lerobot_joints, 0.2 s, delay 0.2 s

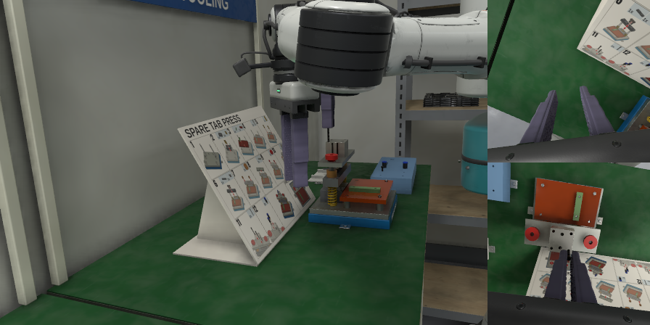R joints 99 13 -83 87 -81 100 -117, 445 -10 228, 0 1 -100, -22 98 1, 7. L joints 91 71 -80 124 97 -99 -78, 360 300 178, 0 0 -100, 75 -67 0, 39. Torso joints 335. Base. Camera -11 934 370, 59 -78 -22, -80 -60 -6
{"right_j1.pos": 99.5, "right_j2.pos": 13.1, "right_j3.pos": -82.6, "right_j4.pos": 87.1, "right_j5.pos": -80.9, "right_j6.pos": 99.5, "right_j7.pos": -117.2, "right_grip.pos": 6, "left_j1.pos": 91.5, "left_j2.pos": 70.9, "left_j3.pos": -79.9, "left_j4.pos": 124.2, "left_j5.pos": 97.0, "left_j6.pos": -99.2, "left_j7.pos": -77.8, "left_grip.pos": 30, "t1.pos": 334.8, "forward.pos": 0.0, "left.pos": 0.0, "turn_left.pos": 0.0}

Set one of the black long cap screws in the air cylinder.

{"right_j1.pos": 96.9, "right_j2.pos": 13.6, "right_j3.pos": -84.2, "right_j4.pos": 88.7, "right_j5.pos": -83.2, "right_j6.pos": 97.1, "right_j7.pos": -116.6, "right_grip.pos": 0, "left_j1.pos": 91.5, "left_j2.pos": 70.9, "left_j3.pos": -79.9, "left_j4.pos": 124.2, "left_j5.pos": 97.0, "left_j6.pos": -99.2, "left_j7.pos": -77.8, "left_grip.pos": 30, "t1.pos": 334.8, "forward.pos": 0.0, "left.pos": -0.1, "turn_left.pos": 0.0}
